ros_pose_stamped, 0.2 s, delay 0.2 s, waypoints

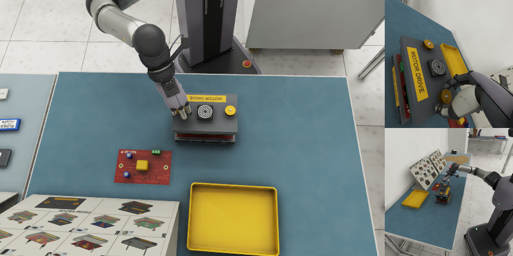R 412 -378 121, -2 0 -100, 100 -2 -2, 33, tips 13 17 104, 20 62 105, 6 63 105, -9 34 54. Base. Camera 717 -472 775, -34 13 -93, 47 88 -5
pose: {position: {x: 0.4119, y: -0.3782, z: 0.1209}, orientation: {x: -0.713, y: -0.701, z: 0.007, w: 0.006}}
gripper: {position: 0.0328}
thumb: {thumb_x: 0.0125, thumb_y: 0.0169, thumb_z: 0.1043}
index: {index_x: 0.0201, index_y: 0.0620, index_z: 0.1052}
middle: {middle_x: 0.0056, middle_y: 0.0626, middle_z: 0.1049}
ring: {ring_x: -0.0087, ring_y: 0.0341, ring_z: 0.0541}
base: {forward: 0.0000, left: 0.0000, turn_left: 0.000}

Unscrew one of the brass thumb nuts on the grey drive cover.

pose: {position: {x: 0.4129, y: -0.3787, z: 0.1223}, orientation: {x: -0.968, y: -0.252, z: 0.002, w: 0.000}}
gripper: {position: 0.0333}
thumb: {thumb_x: 0.0127, thumb_y: 0.0172, thumb_z: 0.1044}
index: {index_x: 0.0202, index_y: 0.0628, index_z: 0.1052}
middle: {middle_x: 0.0056, middle_y: 0.0630, middle_z: 0.1048}
ring: {ring_x: -0.0087, ring_y: 0.0333, ring_z: 0.0553}
